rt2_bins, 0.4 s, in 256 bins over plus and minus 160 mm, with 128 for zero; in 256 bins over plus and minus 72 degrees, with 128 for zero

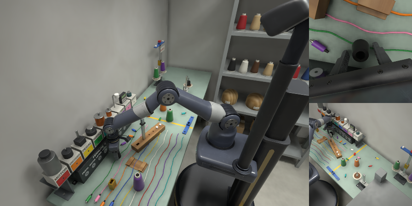R 601 288 25, 0 0 -100, -50 86 0, 58. Base. Camera 125 785 830, 34 -75 -57, -92 -40 -2

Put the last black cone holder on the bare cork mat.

0 128 128 128 128 128 128 221 128 128 128
